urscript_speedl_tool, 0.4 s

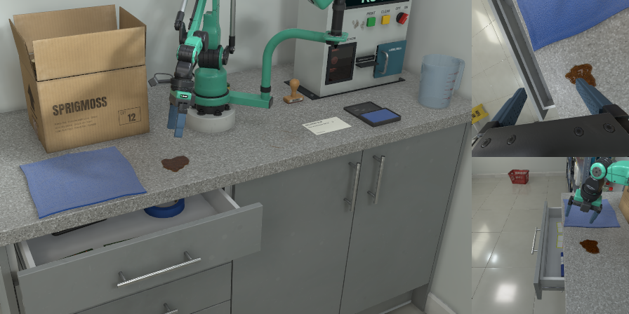R -132 632 1274, -16 95 -26, -29 21 93, 76. Camera 761, 1 49 87, 100 -2 0

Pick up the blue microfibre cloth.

speedl(in_tool([0.179, -0.050, 0.109, 0.06, -0.43, 1.09]), a=5)
rq_move(0)
